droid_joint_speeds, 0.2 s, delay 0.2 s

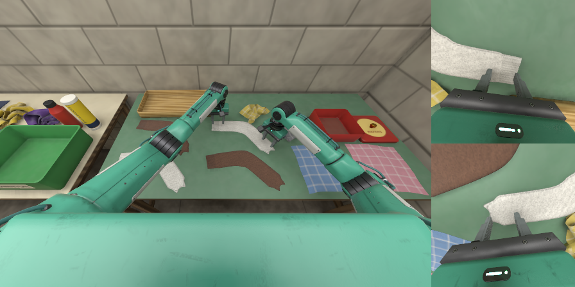R joints 37 38 -42 98 51 -101 93, 582 -279 46, 1 0 -100, 82 57 1, 50. L joints 57 -8 -40 43 29 -94 33, 730 -14 40, 0 0 -100, 0 100 0, 50. Torso joints 681. Base. Head 0 54. Camera 129 -2 662, 58 0 -82, 0 -100 0

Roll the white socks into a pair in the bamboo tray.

[-0.01, -0.03, -0.02, -0.04, -0.02, 0.03, -0.01, 0.54, -0.02, 0.00, 0.00, -0.02, -0.01, 0.03, -0.01, 0.54, 0.000, 0.000, 0.000, 0.00, 0.00, 0.00]
